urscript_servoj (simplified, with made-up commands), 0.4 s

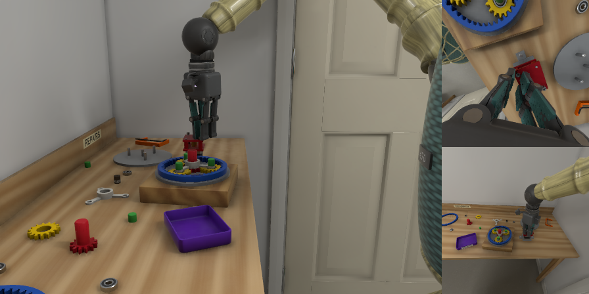R joints 147 35 23 118 -56 -57 -17, 639 -265 93, -2 -4 -100, 88 -48 0, 13. Torso joints 494. Camera 392 642 295, 21 -94 -25, -98 -22 0
servoj([2.5723, 0.6106, 0.4086, 2.0550, -0.9720, -0.9864, -0.2975])
rq_move(224)
set_torso([0.494])

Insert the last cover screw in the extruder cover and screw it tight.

servoj([2.5782, 0.5956, 0.3946, 2.0533, -0.9509, -0.9736, -0.2311])
rq_move(254)
